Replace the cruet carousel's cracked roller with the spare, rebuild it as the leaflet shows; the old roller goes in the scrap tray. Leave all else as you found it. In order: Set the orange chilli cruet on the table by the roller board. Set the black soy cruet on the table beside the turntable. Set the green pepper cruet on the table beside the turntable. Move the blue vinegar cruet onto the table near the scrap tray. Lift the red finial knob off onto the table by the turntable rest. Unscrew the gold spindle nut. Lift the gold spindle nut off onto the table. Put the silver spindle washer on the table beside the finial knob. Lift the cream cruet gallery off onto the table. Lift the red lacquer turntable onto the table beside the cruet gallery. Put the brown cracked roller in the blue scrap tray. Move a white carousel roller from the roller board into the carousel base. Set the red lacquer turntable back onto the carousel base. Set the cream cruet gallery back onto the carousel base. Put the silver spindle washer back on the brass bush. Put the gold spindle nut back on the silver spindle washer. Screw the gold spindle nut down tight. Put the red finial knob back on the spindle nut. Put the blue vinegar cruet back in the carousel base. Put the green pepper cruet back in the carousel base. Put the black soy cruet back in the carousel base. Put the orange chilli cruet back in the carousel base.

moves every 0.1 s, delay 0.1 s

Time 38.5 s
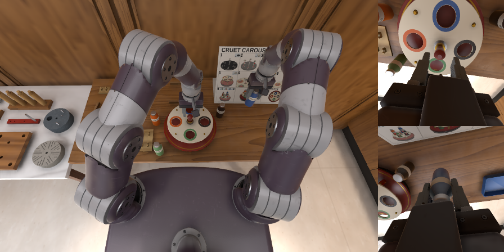C562 R584669375499600500600501500041e567567325 L501670355500600500600500499045e480560316 E500562

R553508502
R552509502
R550512502
R547519501
R536530501
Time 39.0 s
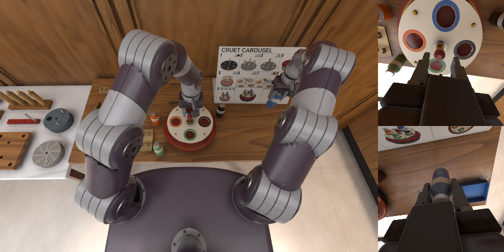C562 R611676376498600499600502500041e582581326 L501671355500600500600500499045e480560316 E500562

R520542500
R508537499
R502517499
hold
hold
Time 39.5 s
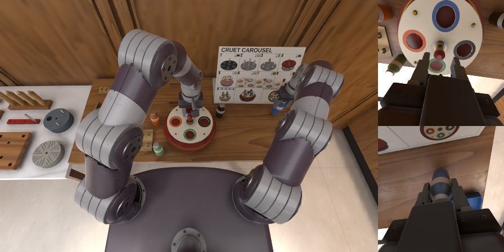C562 R617690376499600500600501500041e586593328 L501671355500600500600500499045e480560315 E500562

hold
hold
L499499500
R498498499 L498499500
R498498499
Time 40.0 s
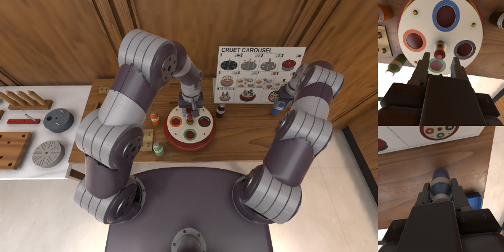C562 R617690376499600500600501500041e586593328 L501670355500600500600500499045e480560316 E500562

hold
hold
R499510499500500499500 L499514499
R499520499 L498527499
R499517500 L498522499
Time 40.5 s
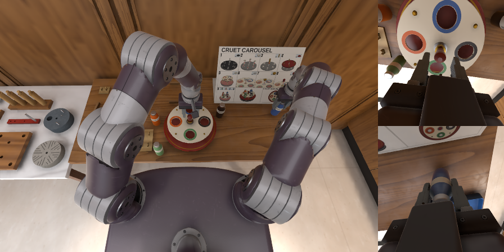C562 R617696376500600499600500500041e586597329 L501678355500600500600500499045e481564318 E500562

R499507500 L499510499
R499501498
R499499498501500500521 L498499498500500500476
hold
hold
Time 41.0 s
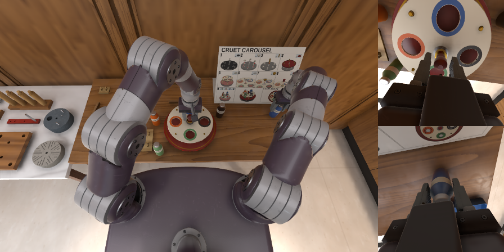C562 R617698376500600500600500500062e587599329 L501679356500600500600500499025e482566319 E500562

R499499499
R499495499
R499476499 L499493500500500500496
R498455499 L497487502
R497445498500501500500 L485487513
